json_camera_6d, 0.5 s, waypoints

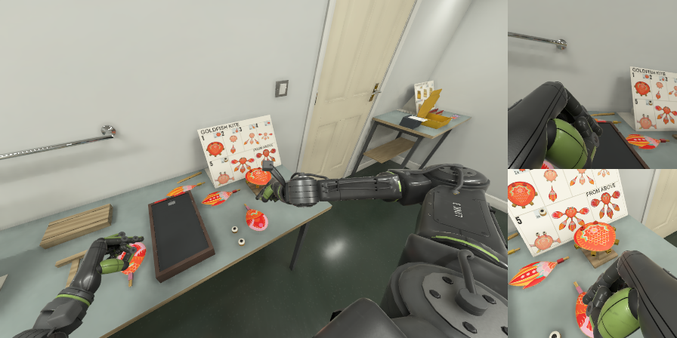R 17 102 595, -62 56 55, 30 -49 82, 0, tips 21 44 80, 18 48 124, 6 43 75, -10 40 66, -22 39 59. L -312 193 458, 46 -6 88, 56 79 -24, 0, tips 21 -44 80, 17 -47 124, 6 -43 74, -10 -40 66, -22 -38 60. Base. Camera 604, 0 -80 -60
{"right": {"position": [0.017, 0.102, 0.595], "rotation": [-0.729, -0.672, -0.134, 0.297, -0.486, 0.822], "gripper": 0.000, "thumb": [0.021, 0.044, 0.080], "index": [0.018, 0.048, 0.124], "middle": [0.006, 0.043, 0.075], "ring": [-0.010, 0.040, 0.066], "little": [-0.022, 0.039, 0.059]}, "left": {"position": [-0.312, 0.193, 0.458], "rotation": [0.684, -0.610, -0.400, 0.564, 0.790, -0.240], "gripper": 0.000, "thumb": [0.021, -0.044, 0.080], "index": [0.017, -0.047, 0.124], "middle": [0.006, -0.043, 0.074], "ring": [-0.010, -0.040, 0.066], "little": [-0.022, -0.038, 0.060]}, "base": [0.000, 0.000, 0.000]}

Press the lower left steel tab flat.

{"right": {"position": [-0.043, 0.129, 0.600], "rotation": [-0.811, -0.433, -0.393, 0.018, -0.690, 0.723], "gripper": 0.000, "thumb": [0.021, 0.044, 0.080], "index": [0.018, 0.048, 0.124], "middle": [0.006, 0.043, 0.075], "ring": [-0.010, 0.040, 0.066], "little": [-0.022, 0.039, 0.059]}, "left": {"position": [-0.327, 0.232, 0.508], "rotation": [0.868, -0.465, -0.174, 0.399, 0.862, -0.313], "gripper": 0.000, "thumb": [0.021, -0.044, 0.080], "index": [0.017, -0.048, 0.125], "middle": [0.006, -0.043, 0.074], "ring": [-0.010, -0.041, 0.066], "little": [-0.022, -0.038, 0.060]}, "base": [0.000, 0.000, 0.000]}
